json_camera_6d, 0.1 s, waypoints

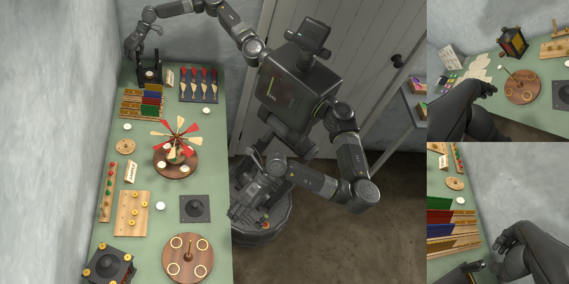R -372 -411 1854, -8 55 83, -71 55 -43, 18, tips 15 30 125, 21 64 126, 4 63 126, -13 64 121, -28 66 109. L 101 227 1369, -10 57 81, 73 -51 45, 96, tips 15 12 123, 21 -106 124, 4 -106 125, -13 -107 122, -28 -104 102. Base. Camera 1521, 10 -57 -81
{"right": {"position": [-0.372, -0.411, 1.854], "rotation": [0.696, 0.629, -0.347, -0.714, 0.554, -0.428], "gripper": 0.018, "thumb": [0.015, 0.030, 0.125], "index": [0.021, 0.064, 0.126], "middle": [0.004, 0.063, 0.126], "ring": [-0.013, 0.064, 0.121], "little": [-0.028, 0.066, 0.109]}, "left": {"position": [0.101, 0.227, 1.369], "rotation": [-0.673, -0.642, 0.368, 0.733, -0.511, 0.448], "gripper": 0.096, "thumb": [0.015, 0.012, 0.123], "index": [0.021, -0.106, 0.124], "middle": [0.004, -0.106, 0.125], "ring": [-0.013, -0.107, 0.122], "little": [-0.028, -0.104, 0.102]}, "base": [0.000, 0.000, 0.000]}

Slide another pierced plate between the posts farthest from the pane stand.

{"right": {"position": [-0.374, -0.403, 1.853], "rotation": [0.767, 0.566, -0.302, -0.638, 0.620, -0.457], "gripper": 0.018, "thumb": [0.015, 0.030, 0.125], "index": [0.021, 0.064, 0.126], "middle": [0.004, 0.063, 0.125], "ring": [-0.013, 0.064, 0.121], "little": [-0.028, 0.066, 0.109]}, "left": {"position": [0.101, 0.227, 1.369], "rotation": [-0.672, -0.643, 0.367, 0.733, -0.511, 0.448], "gripper": 0.096, "thumb": [0.015, 0.012, 0.123], "index": [0.021, -0.106, 0.124], "middle": [0.004, -0.106, 0.125], "ring": [-0.013, -0.107, 0.122], "little": [-0.028, -0.104, 0.102]}, "base": [0.001, 0.001, 0.000]}
